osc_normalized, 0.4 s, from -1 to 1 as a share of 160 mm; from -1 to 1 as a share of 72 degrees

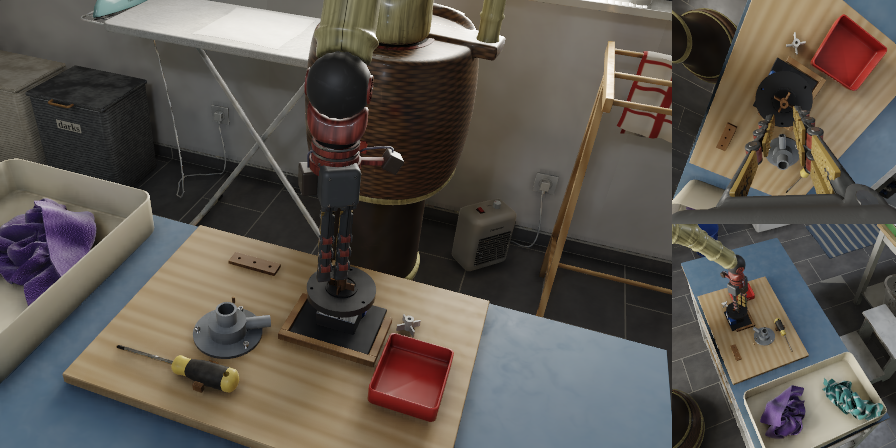R 617 150 154, 1 0 -100, 78 62 0, 30. Camera 1292 459 759, -74 -33 -59, -44 90 4

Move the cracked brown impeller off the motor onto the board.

[-0.057, 0.083, 0.040, 0.000, 0.000, 0.000, 0.55]
